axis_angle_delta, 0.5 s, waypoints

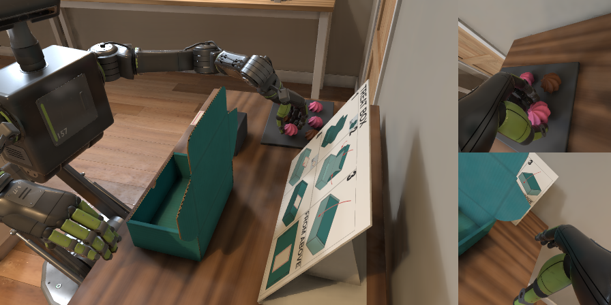R 484 -333 185, 20 7 -98, 93 30 21, 96, tips 15 -12 123, 21 106 124, 4 106 125, -13 107 122, -28 104 102. L 622 304 39, 1 0 -100, -62 -79 0, 39, tips 15 -19 124, 21 -72 125, 4 -74 126, -12 -67 122, -27 -69 110. Base. Camera 874 -539 636, -38 69 -62, 89 45 -5

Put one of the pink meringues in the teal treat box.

right position: 0.0 0.0 0.0
left position: -4.2 -4.7 6.6; rotation: 0.01 0.00 -1.00 6.8; gripper: 2.4; thumb: 0.0 -0.4 0.0; index: 0.0 0.4 0.0; middle: 0.0 0.3 -0.1; ring: 0.0 0.0 0.0; little: 0.0 0.0 0.0
base: 0.0 0.0 0.0
